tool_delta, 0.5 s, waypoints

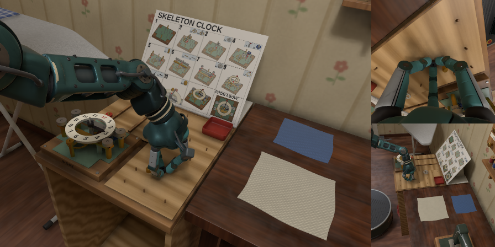R -10 480 481, 0 100 1, -100 0 -3, 11, tips 0 -13 153, 12 7 153, -13 7 152. Base. Camera 1263, 5 58 81, 100 -9 0

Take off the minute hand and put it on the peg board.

R500500500500500501503t500498500i501500500m499501500 B500500501
